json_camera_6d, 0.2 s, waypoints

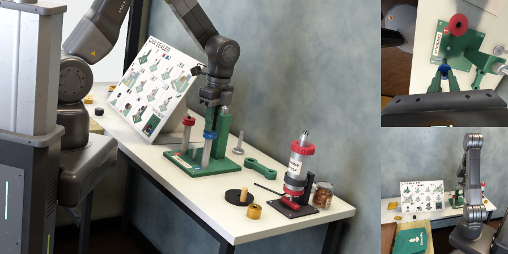R 60 -2 1554, -14 94 32, 59 -18 78, 17. Base. Camera 642, 14 -93 -33
{"arm": {"position": [0.060, -0.002, 1.554], "rotation": [-0.793, -0.298, 0.531, 0.593, -0.180, 0.785], "gripper": 0.017}, "base": [0.000, 0.000, 0.000]}

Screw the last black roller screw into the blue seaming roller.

{"arm": {"position": [0.060, -0.002, 1.553], "rotation": [-0.984, -0.167, 0.068, 0.118, -0.308, 0.944], "gripper": 0.017}, "base": [0.000, 0.000, 0.000]}
